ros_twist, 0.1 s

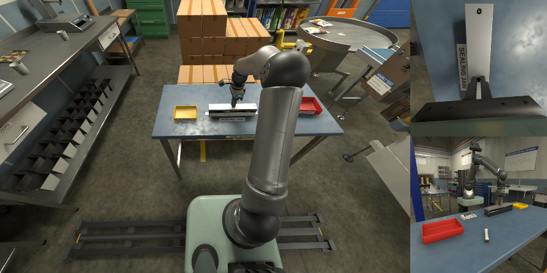R 630 -36 77, 0 0 -100, 100 9 0, 9. Base. Camera 5 148 631, 58 -1 -81, -2 -100 0

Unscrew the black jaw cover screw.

twist: {linear: {x: 0.000, y: 0.000, z: 0.000}, angular: {x: 0.00, y: -0.01, z: 2.16}}
gripper: {position: 0.000}
cmd_vel: {linear: {x: 0.000, y: 0.000}, angular: {z: 0.00}}
